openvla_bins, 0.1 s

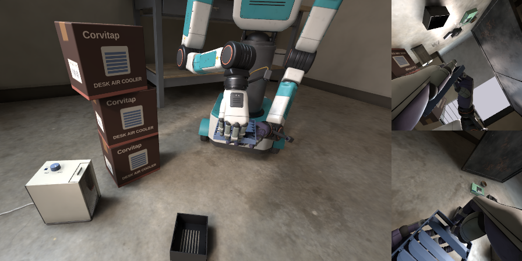R 121 17 550, 3 73 69, -11 69 -72, 0, tips 16 42 121, 22 55 121, 4 54 123, -12 51 119, -28 51 107. L 182 -33 578, -27 -56 -78, 77 -61 17, 25, tips 55 -104 74, 27 -137 96, 4 -151 96, -18 -143 92, -40 -120 82. Camera 575, 5 -87 -49

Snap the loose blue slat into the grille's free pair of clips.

128 125 127 127 133 131 1 128 128 128 128 128 128 128 128 128 128 128 128 128 128 128 128 128 128 128 128 128 72 128 128 128 128 127 127 128 128 128 128 128 128 128 128 128
